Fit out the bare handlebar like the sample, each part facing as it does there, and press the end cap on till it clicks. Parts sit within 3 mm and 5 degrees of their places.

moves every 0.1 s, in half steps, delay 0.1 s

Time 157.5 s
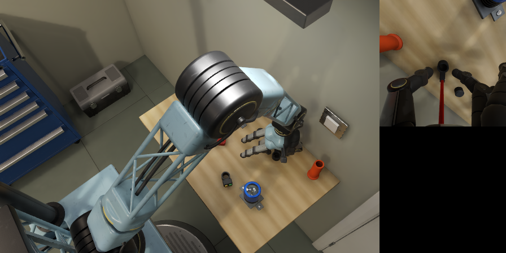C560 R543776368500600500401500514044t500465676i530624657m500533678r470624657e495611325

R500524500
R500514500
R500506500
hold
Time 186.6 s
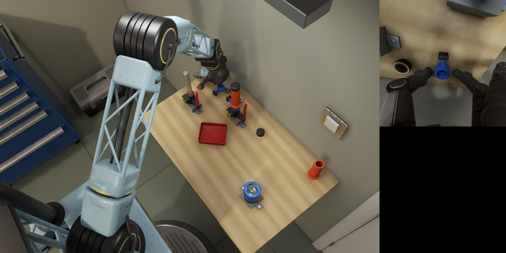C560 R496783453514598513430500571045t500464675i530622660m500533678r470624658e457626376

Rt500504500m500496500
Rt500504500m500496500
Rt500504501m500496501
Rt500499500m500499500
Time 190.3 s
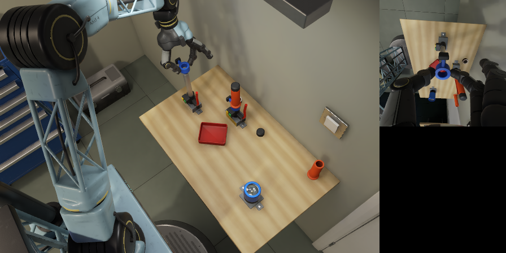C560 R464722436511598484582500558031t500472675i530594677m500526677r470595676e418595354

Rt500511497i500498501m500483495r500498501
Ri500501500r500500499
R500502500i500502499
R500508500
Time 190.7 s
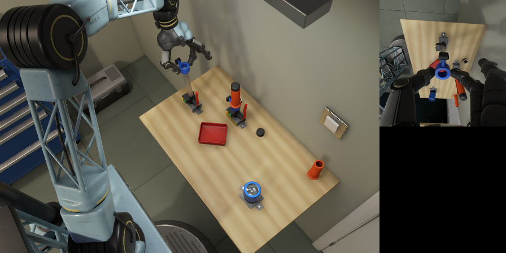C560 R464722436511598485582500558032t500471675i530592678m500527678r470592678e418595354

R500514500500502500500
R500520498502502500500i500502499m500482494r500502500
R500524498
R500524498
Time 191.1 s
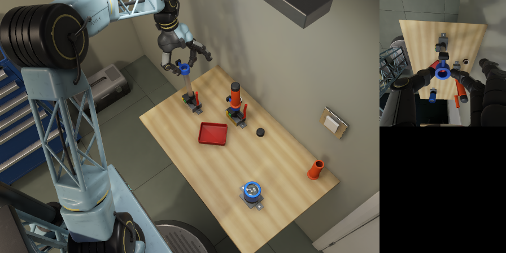C560 R464725436510598485582500557032t500471675i530593677m500527678r470593676e418596355

R500528500498500498500
R500536502497500497500
R500546502491500494500
R498554502482500488500
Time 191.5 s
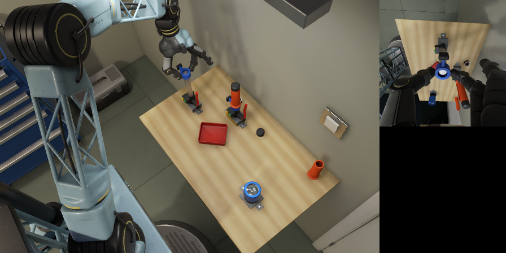C560 R464731436511598484582500557032t500471675i530594676m500527678r470595676e418599359

R495562503475498482500
R495566505472498480500t500512496m500480493
R497568503476498480500t500514496m500478493
R498570502481498486500t500517494m500474490
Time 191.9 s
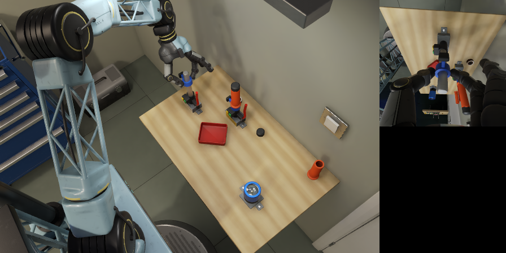C560 R464744437522592468582500557032t500471675i530594676m500527678r470595676e412611373

R498560500488498491500t500519493m500470488
R500546500t500521492m500467486
R500528498t500522492m500465485
Rt500517494i500499501m500472489r500498501
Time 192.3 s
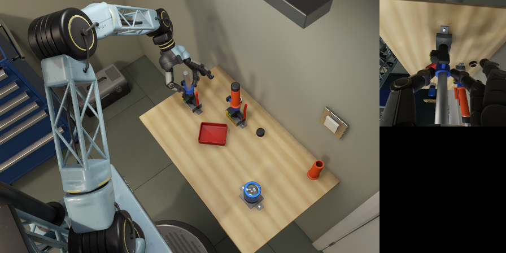C560 R463757437529586459581500558031t500472675i530594676m500526677r470595676e408623382

Rt500511497i500497502m500480494r500496501
Rt500513496i500498501m500478492r500498501
Rt500512497m500479493
R500502500t500515495i500501499m500476491r500502499
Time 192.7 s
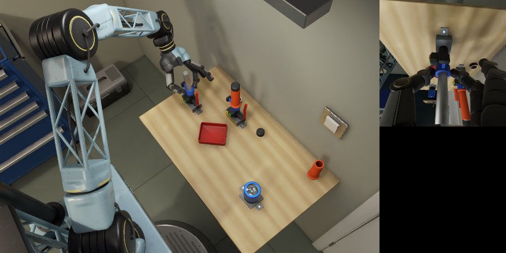C560 R463758437529587459581500558032t500471675i530592678m500527678r470592677e408624383

R500506500500502500500t500516495m500474490
R500510498t500515495m500475491
R500512500t500511497m500482494
R500512500
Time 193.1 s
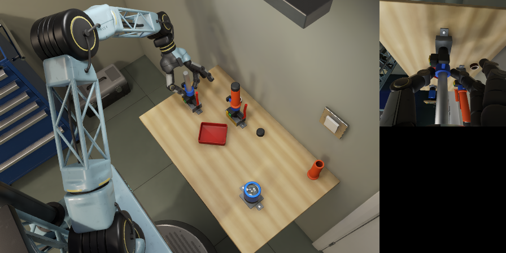C560 R463760437529587459582500558032t500471675i530593677m500526678r470593677e409624383

R500508500
R500504498i500501500r500501500
hold
hold
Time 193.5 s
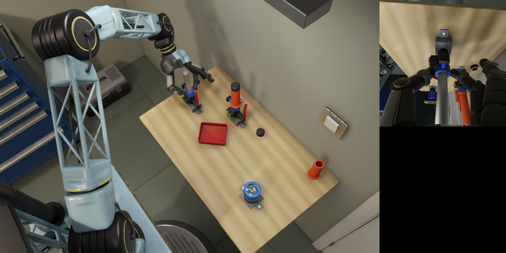C560 R463761437529587459582500558032t500471675i530594676m500527678r470594676e409625384

Rt500508498m500486496
Rt500503499m500495499
Rt500499500m500501500
hold
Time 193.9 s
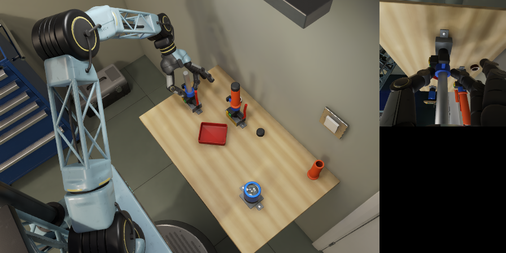C560 R463761437529587459582500558034t500471675i530594676m500528678r470595676e409625384

Rt500499500
R502500500t500499500m500500499
Rt500497500m500502500
Rt500495500m500504500
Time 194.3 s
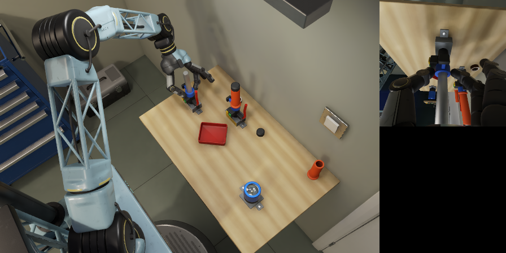C560 R464761437529587459582500558037t500469675i530594676m500529678r470594676e409626384

hold
Rt500498500i500515492m500503500r500515492
Rt500499500i500517491r500517491
Ri500517490r500520488
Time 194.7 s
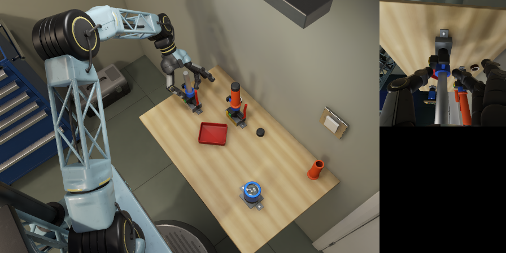C560 R464761437529587459582500558045t500465676i530602673m500533678r470602673e409626384

Ri500516489r500516489
Ri500513490r500512490
Ri500509492r500508493
R498496500i500504496
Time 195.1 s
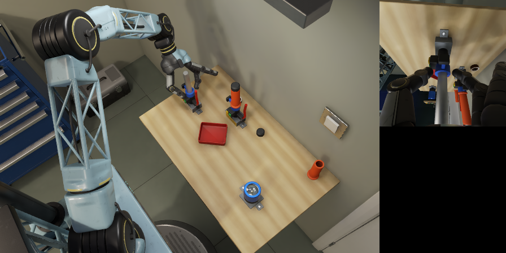C560 R464761437529587459582500558045t500465676i530620661m500533678r470621660e409626384

R494482507i500505496r500503497
R488464516i500503497r500503497
R482440525501492504500i500505496
R478420526502484509500i500502498r500503497
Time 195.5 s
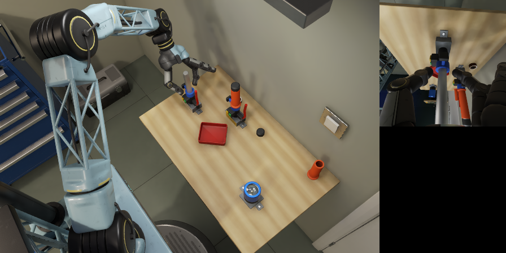C560 R462756439529587459581500558045t500465676i530623659m500533678r470619662e408624383

R480404518502476511500r500503497
R486398507503472513500r500506495
R499398484503468513500r500507494
R515404460503466513500r500508493e512420417
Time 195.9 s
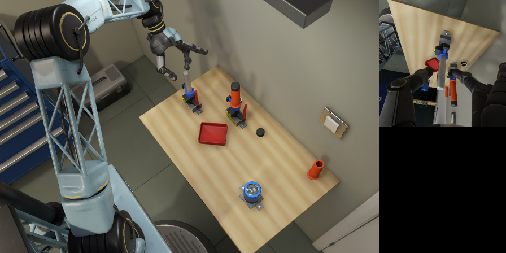C560 R458735443528590467568505573045t500465676i530625657m500533678r470620661e410612373

R526420438503464513500r500503497e507422409
R534438426506464511500
R545456415506462511500
R552470409504458511500
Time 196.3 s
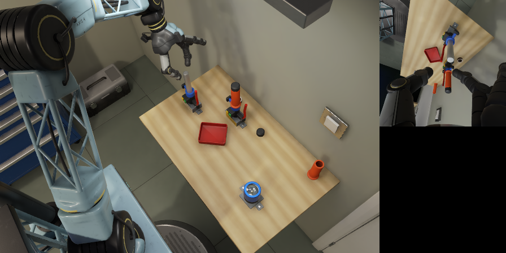C560 R464719429527594479544507589045t500465676i530625657m500533678r470624657e413595353

R557488408504456509500
R558500410507456508500
R564514413507454506500
R571524419507454504500
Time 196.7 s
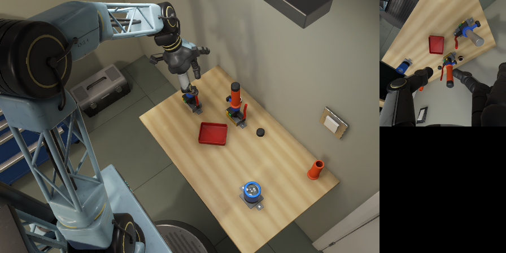C560 R476717409526596493511504599045t500465676i530625657m500533678r470625657e421583331

R570532431506456501500
R571534437506456501500
R567530447506460499500
R561526456507466497500
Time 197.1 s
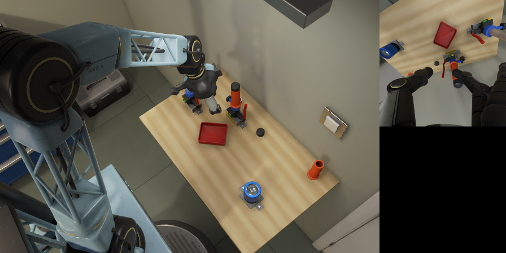C560 R492724394524597506477499597045t500465676i530625657m500533678r470625657e428579319

R555524461505470497500
R550522466505474497500
R545518471505478497500
R538514475503480497500
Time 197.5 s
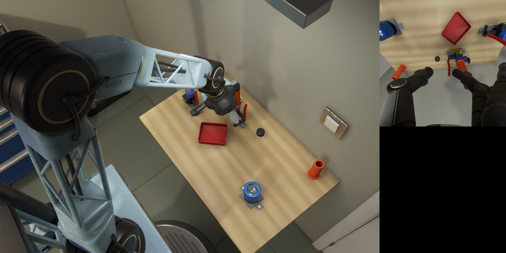C560 R503729387523596516456496590045t500465676i530625657m500533678r470625657e434579315

R538514477503480497500
R538514475503480497500
R536514475502482498500
R533512478502486498500
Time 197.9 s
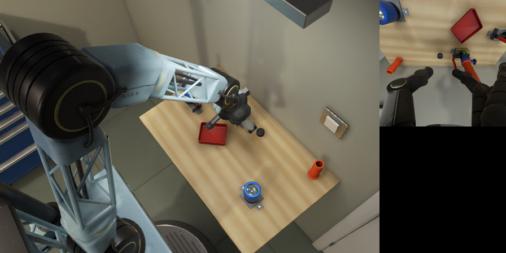C560 R511732381522595521443495582045t500465676i530625657m500533678r470625657e441579313

R533510480503486497500
R530510482505486497500
R531510480505486497500
R533512480503486497500
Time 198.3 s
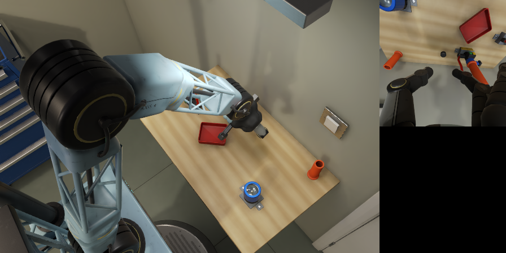C560 R518735377522594526434495575045t500465676i530625657m500533678r470625657e449580309

R533512480503484497500
R535512481503484497500
R538510477503486497500
R535512479503486497500
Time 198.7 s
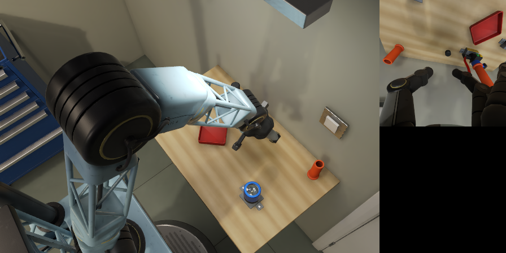C560 R526737373521593530425495566045t500465676i530625657m500533678r470625657e458582304

R535512479505486495500e542512468
R538512477505486495500e544514465
R540512476503486495500e548516457
R542512476503486495500
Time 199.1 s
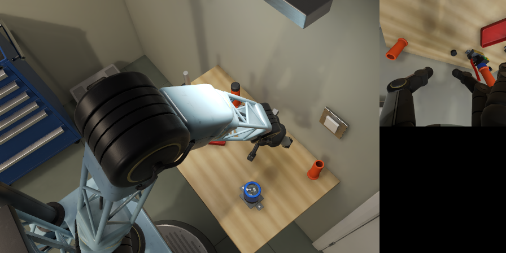C560 R534740368520591535418496558045t500465676i530625657m500533678r470625657e467584297

R544512477503486495500
R551516472503484495500
R560520466505482495500
R570522460505484495500
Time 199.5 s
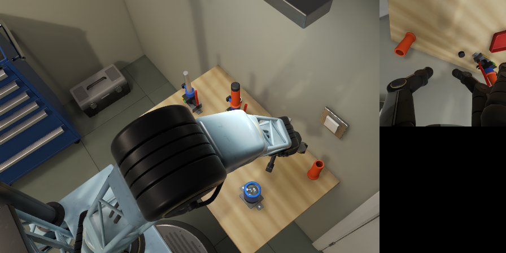C560 R544743363520590539412498547045t500465676i530625657m500533678r470625657e478589286

R579524454503488495500
R586526453
R585526455502498498500
R579524458e543540470
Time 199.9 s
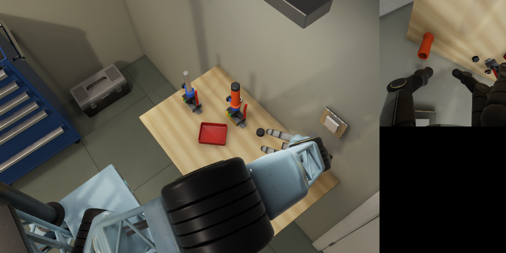C560 R562749353519589543409500540045t500465676i530625657m500533678r470625657e492599273

R560520468e532530486
R539516482e522520492
R519510490e511510496
Re502502500
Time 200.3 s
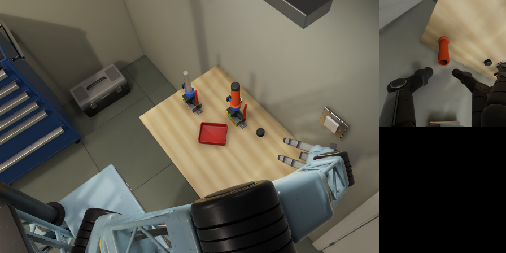C560 R574753347519588543408499540045t500465676i530625657m500533678r470625657e500606268

hold
R498498502
hold
hold
R498504502
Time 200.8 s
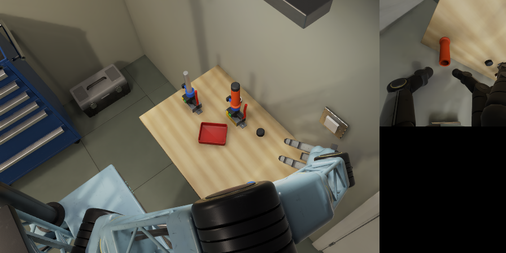C560 R574753347519588543409500540045t500465676i530625657m500533678r470625657e500606268

R498512502
R497526503
R497536503
R498538502
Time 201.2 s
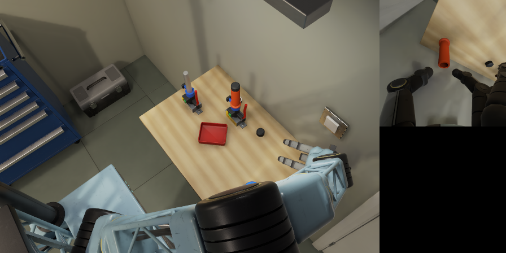C560 R573756347519588543409500540045t500465676i530625657m500533678r470625657e502608268

R498534500
R500526500
R500516500
R500506500
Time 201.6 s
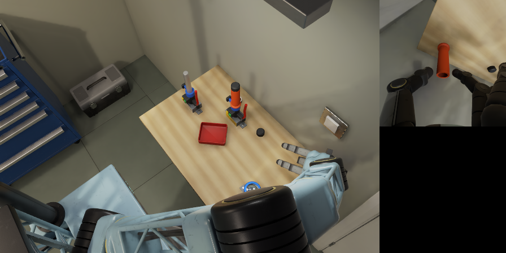C560 R573763347519588543408500540045t500465676i530625657m500533678r470625657e506612268

hold
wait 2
Rt500503500m500497500
Rt500504500m500495500
Rt500504500
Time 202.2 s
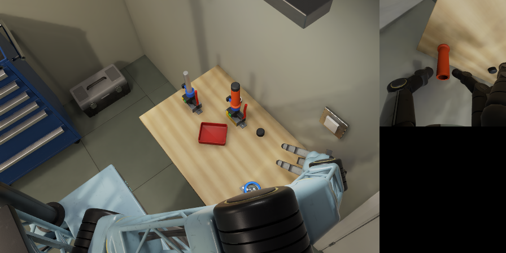C560 R573764347519588543409500540043t500466676i530625657m500532678r470625657e507613268

Rt500504500m500496500
Rt500504500m500496500
Rt500504500m500496500
Rt500504500m500496500
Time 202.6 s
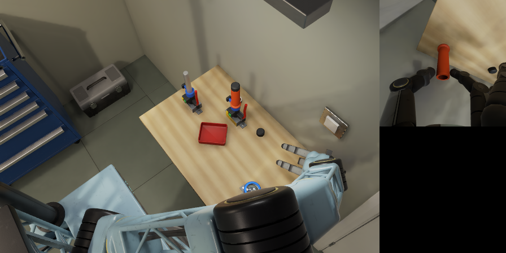C560 R573764347519588543409500540033t500470675i530625657m500527678r470625657e507613268

Rt500504500m500496500
Rt500504500m500501500
Rt500505498i500498501m500491497r500498501
Rt500514495i500493506m500476491r500493506
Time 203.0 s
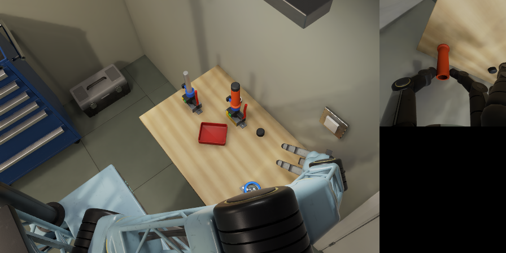C560 R573764347519588543409500540029t500474676i530624657m500526678r470624657e507613268

Rt500523490i500493506m500462482r500493506
R500488500t500524490i500492506m500462481r500492506
R500470500t500525490i500492506m500462481r500492506
R489448506i500492506r500492506
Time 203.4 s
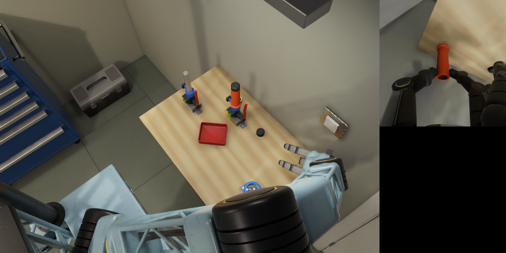C560 R573762347519588543409500540025t500475675i530616664m500523677r470616664e506612268

R473432513498502500500i500492505r500492505
R454426523498508502500i500492505r500492505
R435430535498512502500i500492505r500492505
R426438541498514502500i500492505r500492505
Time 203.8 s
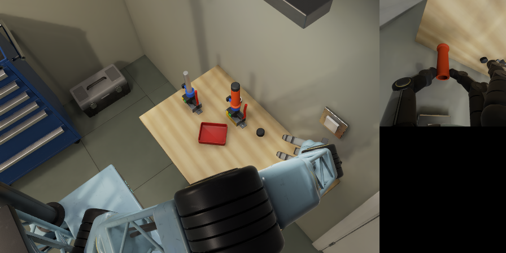C560 R566748351520589542410500544024t500475675i530606670m500523677r470606670e495602271

R421444542497518503500i500492504r500492504
R419448544497520503500
R418448548497520503500e406450556
R422450547497520503500i500497501r500497501e410460546
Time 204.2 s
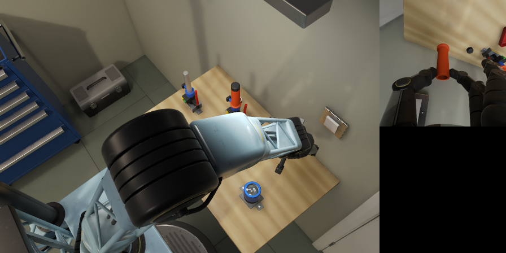C560 R548736361525590537417500556024t500475675i530597675m500523677r470597675e475588285

R430454542498520502500e415466541
R433458545498520502500e419472536
R437460546500520502500e426478531
R439460544500522502500e434482523
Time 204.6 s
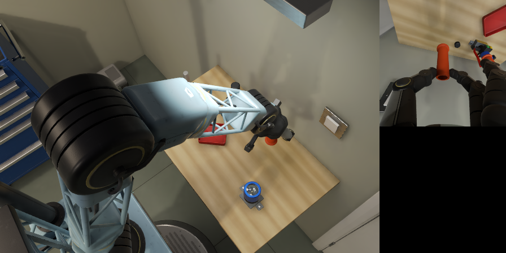C560 R533726370529591531427500568024t500475675i530595676m500523677r470595676e456580294

R443460545498522502500e444486515
R445462547498520502500e453490510
R446462552500520502500e462494506
R446462554500522500500e468494507
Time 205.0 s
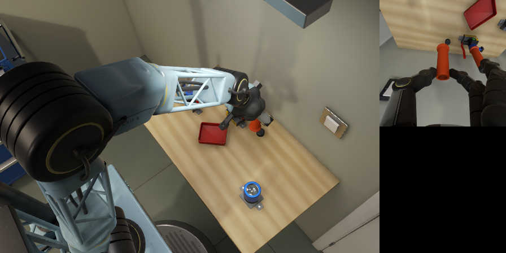C560 R521717380533591525439500579024t500475675i530595676m500523677r470595676e443577298

R443462557500524500500
R439462565500524500500
R434462570500524500500
R430464571500524498500
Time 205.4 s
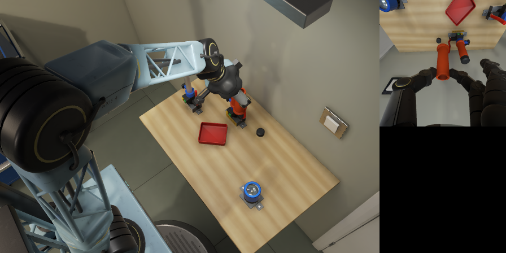C560 R510710392537591520452501588024t500475675i530595676m500523677r470595676e436576300

R428466570502524498500
R428470570502524498500
R428472568503522497500
R426474568501520496500
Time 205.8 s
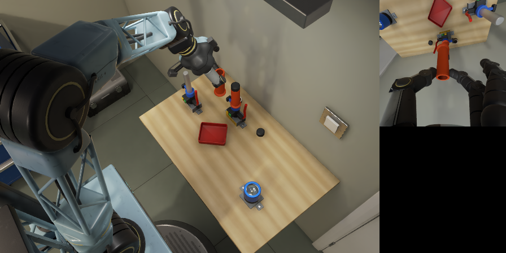C560 R492702409542590512471501596024t500475675i530595676m500523677r470595676e434576306

R422478569500520498500
R424484570502518498500
R424490568503516497500
R425500564502510498500
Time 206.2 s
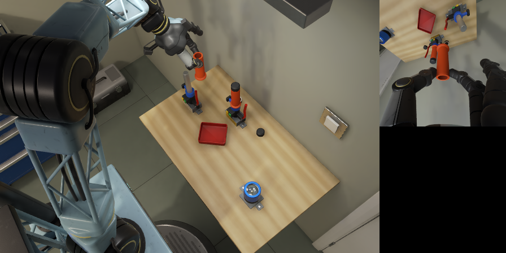C560 R476697424546589507485500599024t500475675i530595676m500523677r470595676e435579317

R432514559500504498500
R454528541500502500500
R475534521
R491524506
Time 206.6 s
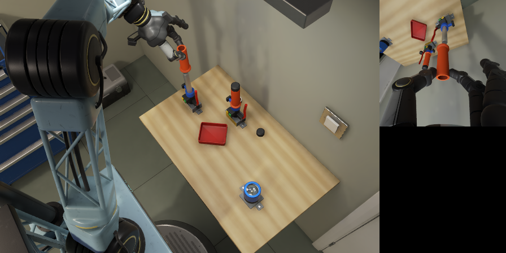C560 R464701435547588505490500599024t500475675i530595676m500523677r470595676e436584329

hold
hold
hold
hold
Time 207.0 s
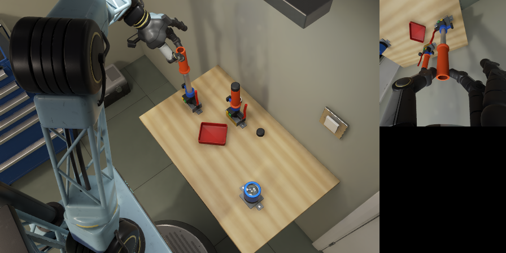C560 R463703436547588505489500599024t500475675i530595676m500523677r470595676e436585331

R500504498
R500510498500500498500
R498516500
R498520500502500498500
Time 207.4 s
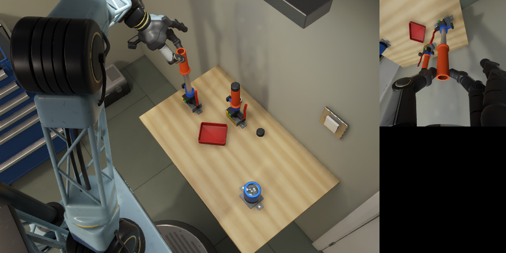C560 R463705435547588505489500599024t500475675i530595676m500523677r470595676e436585332

R500522500
R500520500
R500524500
R500532500
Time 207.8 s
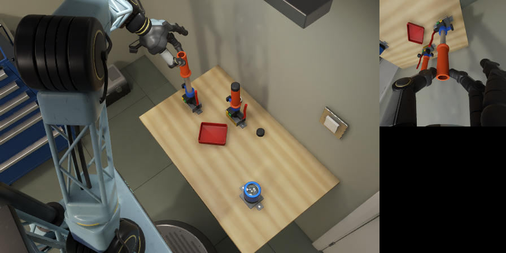C560 R463710436548588506489499599024t500475675i530595676m500523677r470595676e436586334

R500546498e513514523
R500556500
R502564500
R500568500
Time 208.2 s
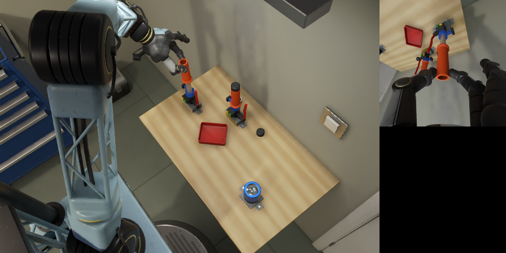C560 R463720436548588506489499599024t500475675i530595676m500523677r470595676e439588339

R500564500
R500556500
R498542498
R498528498
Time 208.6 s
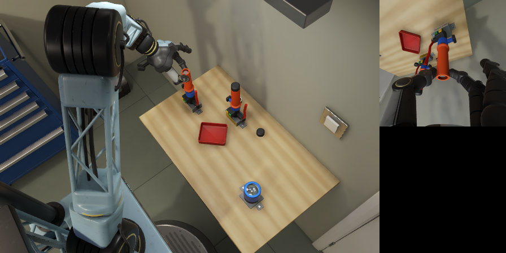C560 R463734436548588506489499599024t500475675i530595676m500523677r470595676e440593347

R500516498
R502508500
R500502500
hold
